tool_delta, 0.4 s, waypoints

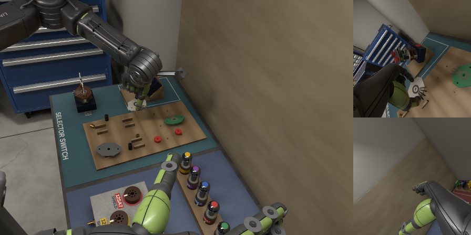R 66 248 160, 55 14 82, 83 -5 -55, 96, tips 15 -12 123, 21 106 124, 4 106 125, -13 107 122, -28 104 102. L -74 594 690, -13 99 -4, 19 -2 -98, 26, tips 14 -19 124, 16 -74 126, 6 -45 63, -10 -42 56, -22 -41 51. Base. Camera 684, 6 69 72, 100 -9 0

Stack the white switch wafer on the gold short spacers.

R500499500500500500500 L459479471521537550485t503479495i502521495m500501500r500500501l501501501 B500500500
